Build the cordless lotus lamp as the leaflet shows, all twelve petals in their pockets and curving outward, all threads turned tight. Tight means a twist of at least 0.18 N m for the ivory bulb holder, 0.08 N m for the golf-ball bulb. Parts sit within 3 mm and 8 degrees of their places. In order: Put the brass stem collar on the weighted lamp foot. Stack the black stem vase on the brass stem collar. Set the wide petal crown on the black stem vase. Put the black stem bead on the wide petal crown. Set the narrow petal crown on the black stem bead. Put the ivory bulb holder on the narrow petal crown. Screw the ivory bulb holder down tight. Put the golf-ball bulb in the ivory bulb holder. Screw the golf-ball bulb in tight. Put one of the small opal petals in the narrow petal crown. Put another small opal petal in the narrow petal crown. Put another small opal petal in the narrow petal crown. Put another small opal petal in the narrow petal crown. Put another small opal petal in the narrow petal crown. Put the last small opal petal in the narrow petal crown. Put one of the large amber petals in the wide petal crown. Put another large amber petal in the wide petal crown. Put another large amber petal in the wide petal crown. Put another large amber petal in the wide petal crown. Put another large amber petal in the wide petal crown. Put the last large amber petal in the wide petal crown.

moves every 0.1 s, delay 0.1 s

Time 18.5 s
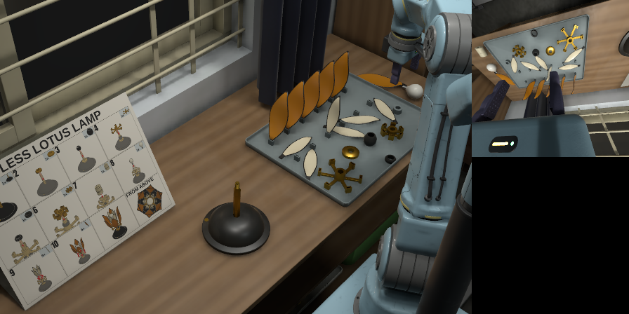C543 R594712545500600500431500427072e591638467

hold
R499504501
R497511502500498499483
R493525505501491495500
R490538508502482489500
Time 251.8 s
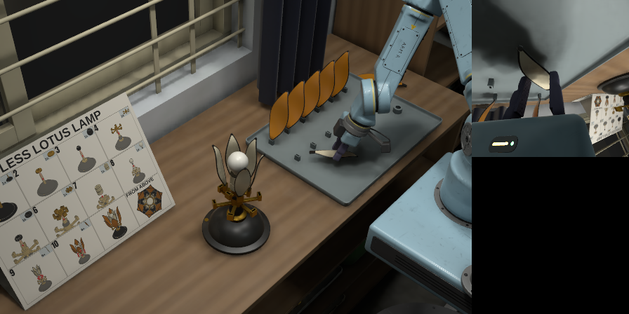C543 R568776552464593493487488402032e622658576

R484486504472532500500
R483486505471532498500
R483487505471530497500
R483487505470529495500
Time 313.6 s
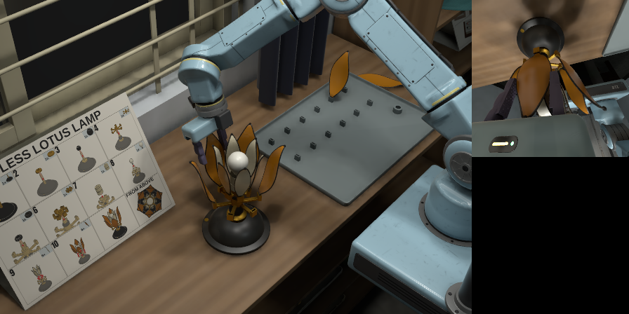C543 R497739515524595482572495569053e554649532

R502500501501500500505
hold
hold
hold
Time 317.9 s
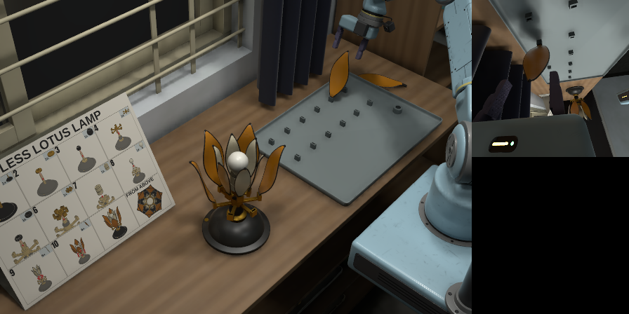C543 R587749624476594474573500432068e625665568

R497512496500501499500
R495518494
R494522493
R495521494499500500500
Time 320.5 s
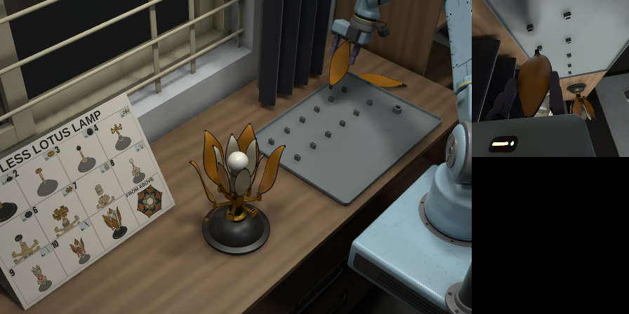C543 R580745613477594475569498428053e624657565

R481469451501516497500
R482471449501517497500
R482474448500518497500
R481476447500518497500
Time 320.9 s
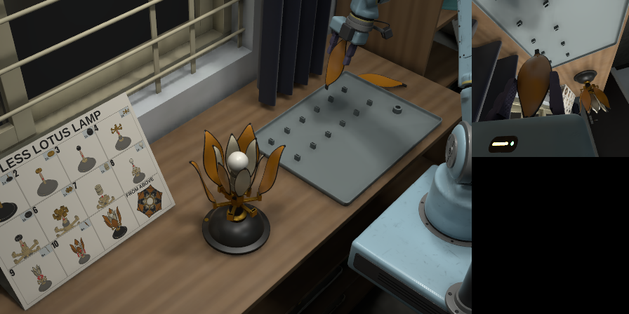C543 R572731591476595483549497413053e621634550

R481478447500517498500
R481480446500517498500
R481483446500517498500
R481484445500518498500
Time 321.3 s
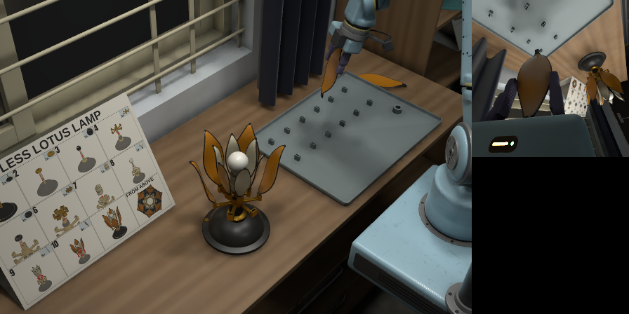C543 R564722567475596490524496403053e615617531

R481485444500518499500
R480488443500518499500
R479491444500518500500
R479492445501517500500
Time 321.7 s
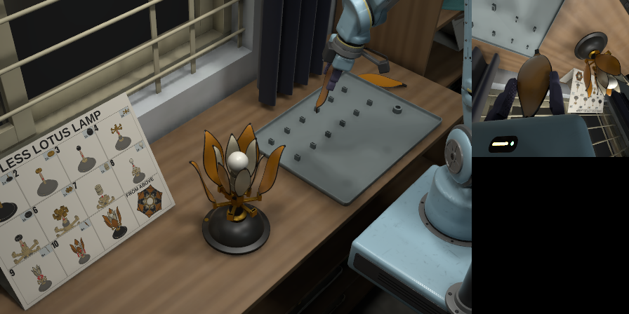C543 R556716542475597498496497400053e608606510

R481494448501516500500
R482497453500515500500
R483499459499514501500
R484500463500512501500
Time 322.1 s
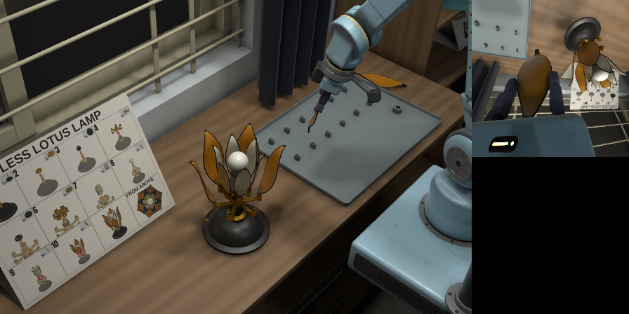C543 R547714520475597505472497404053e604602492

R486501467500511501500
R486502468500510501500
R486503471500510501500
R486504472500510501500
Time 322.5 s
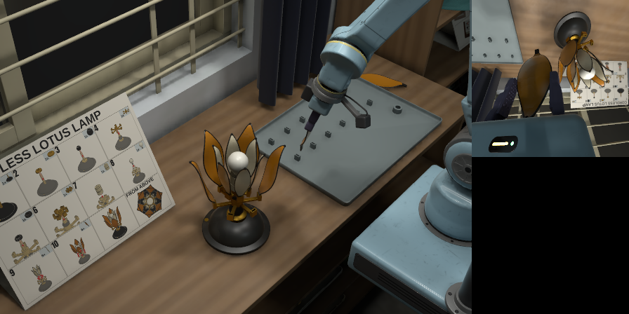C543 R541715505475596509457497410053e601601485

R486505473500509501500
R485505472500509501500
R484507473500510501500
R483509474500510502500
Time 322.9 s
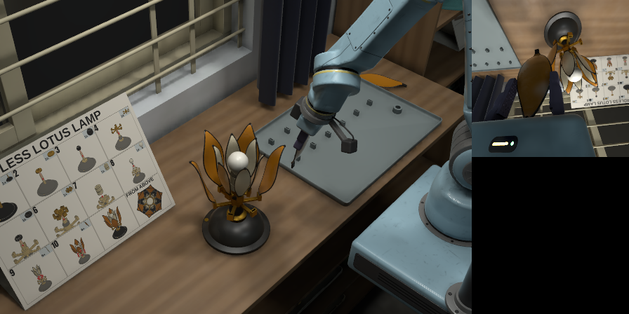C543 R535717493475596513445497417053e596602480

R483510473500510502500e478506486
R480514473500510501500
R472521472500509502500
R468525478500508502500
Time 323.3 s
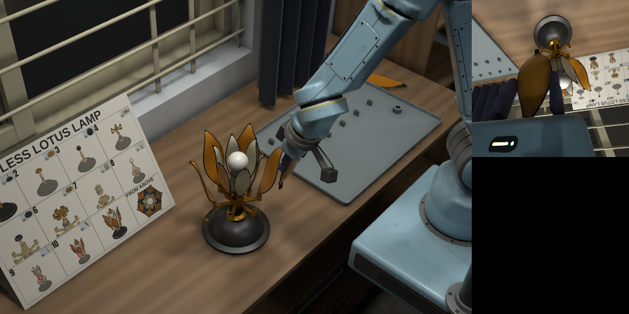C543 R526723481475595517433496426053e585605473

R472524493500505501500
R479519505
R486512508
R493506507
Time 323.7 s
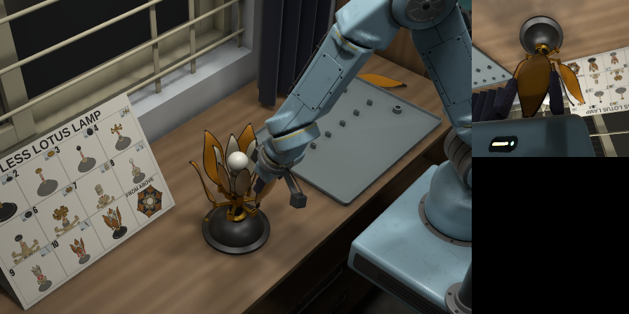C543 R515732479475595519429495430053e569613466

hold
hold
hold
R500500500
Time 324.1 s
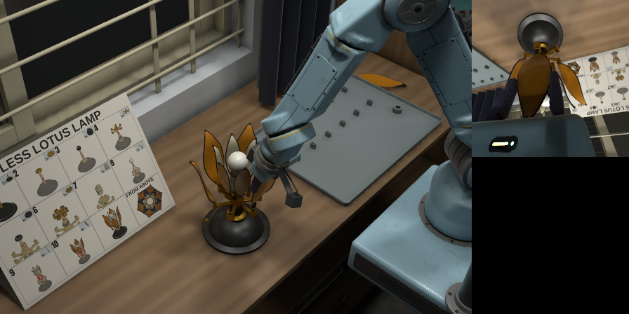C543 R513733480475595519429495430053e566614466

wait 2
R500501500
R500503500500501500500
R500504499
R500504499
R500504500
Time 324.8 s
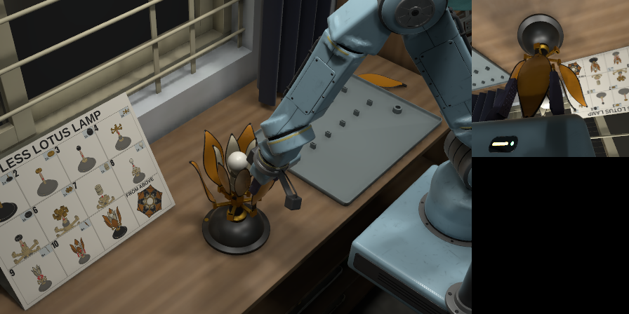C543 R513735480475595519428495431053e565615465

R500505500
R500505500
R500505500
R500505500
